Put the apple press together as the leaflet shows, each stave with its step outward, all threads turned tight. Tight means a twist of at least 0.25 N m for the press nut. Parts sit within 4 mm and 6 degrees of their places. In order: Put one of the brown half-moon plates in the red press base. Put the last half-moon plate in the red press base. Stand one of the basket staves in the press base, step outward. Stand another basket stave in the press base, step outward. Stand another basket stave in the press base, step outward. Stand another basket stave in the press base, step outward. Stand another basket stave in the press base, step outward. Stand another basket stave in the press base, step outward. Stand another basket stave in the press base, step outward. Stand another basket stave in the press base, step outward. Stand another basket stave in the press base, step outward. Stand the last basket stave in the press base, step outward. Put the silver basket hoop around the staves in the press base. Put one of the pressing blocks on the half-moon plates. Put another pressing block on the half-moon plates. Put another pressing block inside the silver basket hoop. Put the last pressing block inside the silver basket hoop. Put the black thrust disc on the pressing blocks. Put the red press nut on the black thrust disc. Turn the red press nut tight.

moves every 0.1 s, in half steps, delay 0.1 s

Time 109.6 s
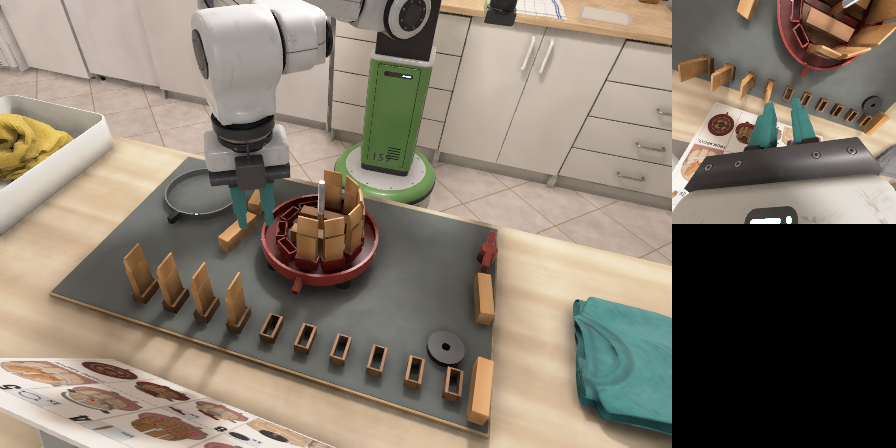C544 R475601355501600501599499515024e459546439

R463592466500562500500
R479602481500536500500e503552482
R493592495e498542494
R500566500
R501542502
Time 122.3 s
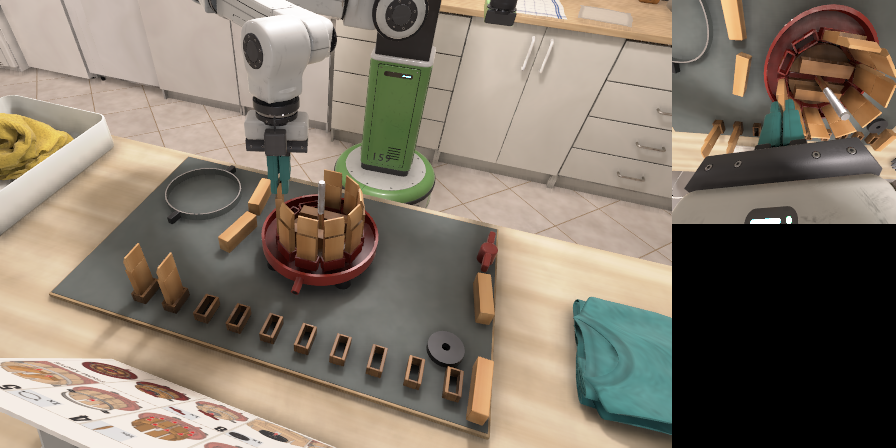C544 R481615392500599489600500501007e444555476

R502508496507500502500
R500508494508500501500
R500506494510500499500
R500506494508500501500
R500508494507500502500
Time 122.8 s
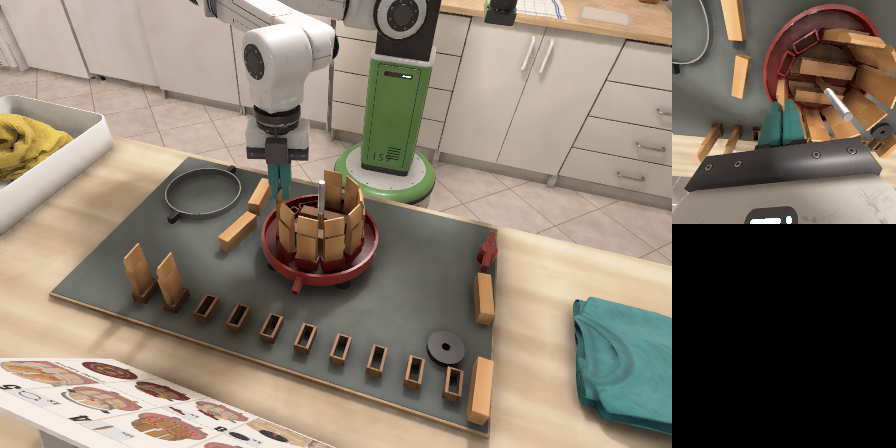C544 R481617390499600496600501501007e445554470

R500510494506500500500
R500510497504500499500
R500510500
R500510500
R500510500
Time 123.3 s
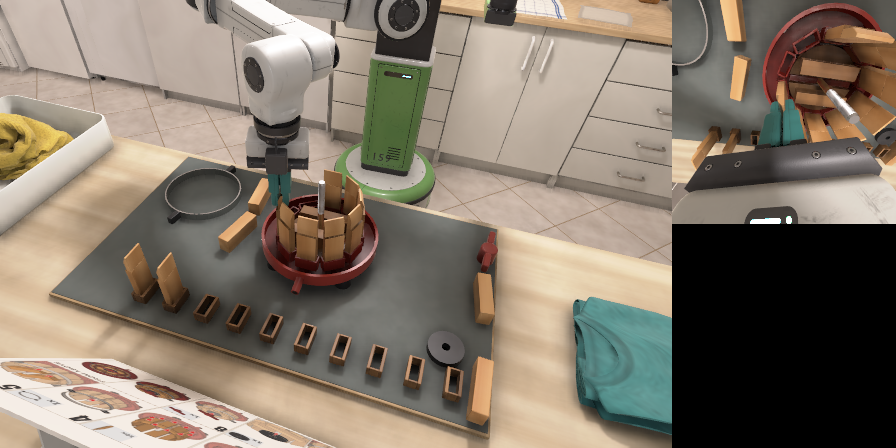C544 R481620390499600499600501501007e446555468

R500506500
R500502500
hold
hold
R500500500
hold
hold
hold
R500500500500500500517
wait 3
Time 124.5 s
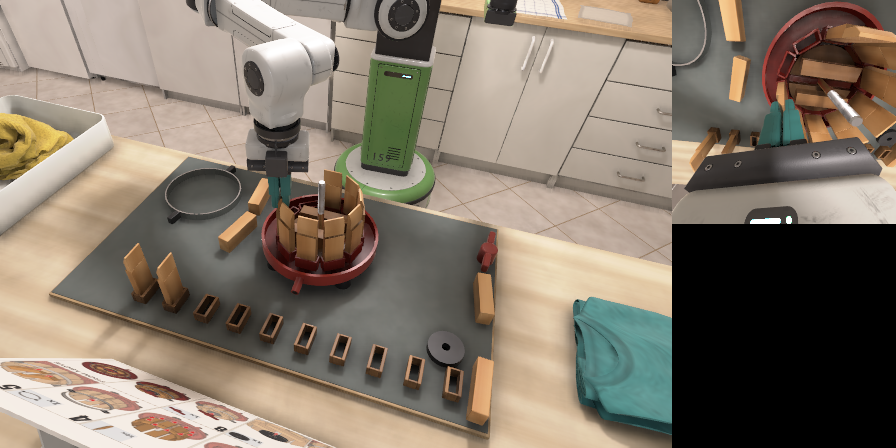C544 R481620389499600500600501501008e446556468

hold
hold
R500494500
R500478500
R500456500
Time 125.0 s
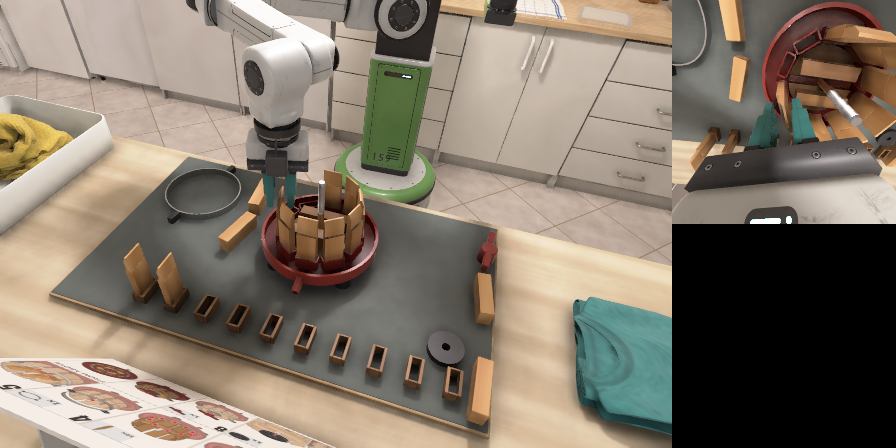C544 R481620389499600500600501501024e446556468

R497426500500502500500
R485408489500504500500e510446499
R459418467502508499500
R434444446502514499500
R415476433500520500500
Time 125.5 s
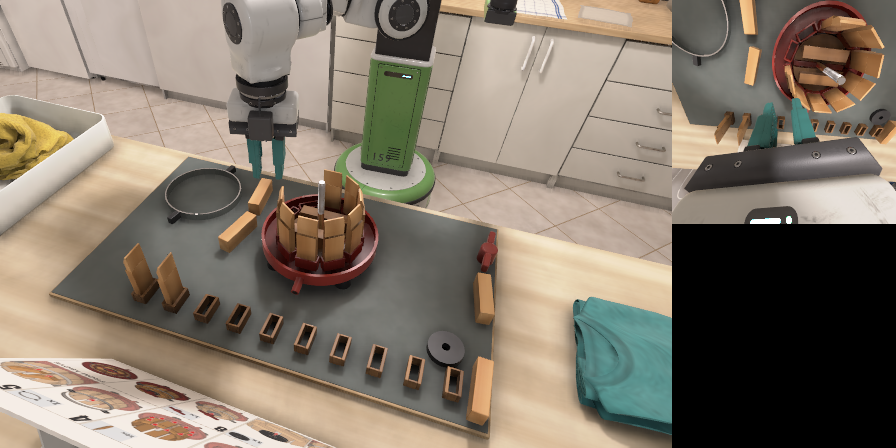C544 R475601385500600500600500497024e447546467

R407498427500520500500e513510450
R402512423500520500500e517514439
R402514423500522500500e523514434
R404522426500522503500
R414540431500518503500
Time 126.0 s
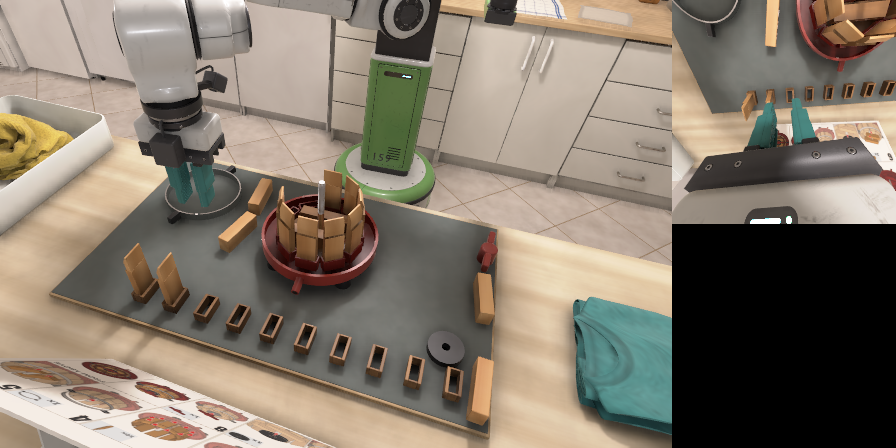C544 R451601365501600500598499478024e452548453

R438574451498512501500
R461598470498508501500
R481598487e502550490
R495582497
R498556501
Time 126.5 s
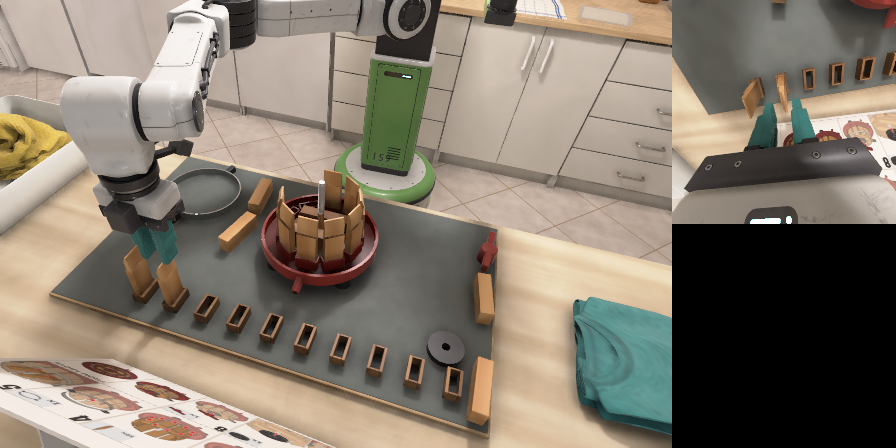C544 R439621356501600500595499470024e456560440

R500534500
R500516500
R500508500
R500504500
hold
